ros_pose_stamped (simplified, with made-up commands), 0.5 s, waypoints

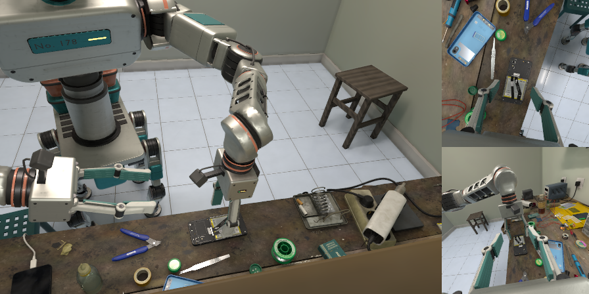R 739 39 219, 17 93 -32, 98 -18 0, 66. L 764 208 67, -1 -11 -99, -98 18 -1, 80. Camera 1110 -15 685, -62 36 -69, 45 89 7
right_pose: {position: {x: 0.7387, y: 0.0391, z: 0.2189}, orientation: {x: -0.624, y: -0.520, z: -0.449, w: 0.374}}
right_gripper: {position: 0.0660}
left_pose: {position: {x: 0.7645, y: 0.2078, z: 0.0674}, orientation: {x: 0.641, y: -0.766, z: 0.036, w: 0.039}}
left_gripper: {position: 0.0799}

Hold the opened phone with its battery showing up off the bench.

right_pose: {position: {x: 0.7387, y: 0.0392, z: 0.2192}, orientation: {x: -0.624, y: -0.519, z: -0.450, w: 0.373}}
left_pose: {position: {x: 0.7645, y: 0.2076, z: 0.0554}, orientation: {x: 0.641, y: -0.766, z: 0.037, w: 0.040}}
